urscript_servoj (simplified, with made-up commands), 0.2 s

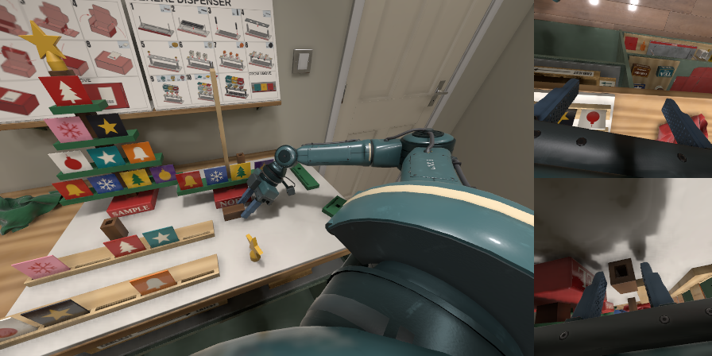R joints 76 83 -90 112 115 -47 -51, 427 -281 36, 28 60 -75, -91 42 0, 46. L joints 73 84 -54 136 91 -95 21, 342 314 145, 25 -1 -97, 49 86 12, 110. Torso joints 296. Base. Head -44 36. Camera 92 -61 439, 58 -56 -59, -69 -72 0
right: servoj([1.3278, 1.4506, -1.5701, 1.9583, 2.0070, -0.8171, -0.8866])
right: rq_move(149)
left: servoj([1.2685, 1.4665, -0.9395, 2.3764, 1.5927, -1.6558, 0.3661])
left: rq_move(0)
set_torso([0.296])
set_base([0.000, 0.000, 0.0000])
set_head([-0.7648, 0.6305])

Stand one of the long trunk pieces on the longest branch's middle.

right: servoj([1.3137, 1.4312, -1.5773, 1.9559, 1.9886, -0.7910, -0.8737])
